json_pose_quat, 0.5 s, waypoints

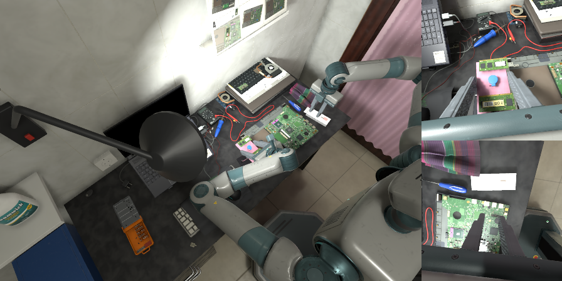R 467 -390 133, -1 0 -100, -100 0 1, 30. L 548 -33 96, 71 -2 -71, -3 -100 0, 69. Base. Camera 243 392 1131, 39 -27 -88, -64 -76 -5
{"right": {"position": [0.467, -0.390, 0.133], "rotation": [0.002, 0.706, -0.708, -0.003], "gripper": 0.030}, "left": {"position": [0.548, -0.033, 0.096], "rotation": [0.003, 0.924, -0.012, 0.382], "gripper": 0.069}, "base": [0.000, 0.000, 0.000]}

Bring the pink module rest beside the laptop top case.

{"left": {"position": [0.549, -0.127, 0.051], "rotation": [0.009, 0.924, -0.015, 0.383], "gripper": 0.059}}
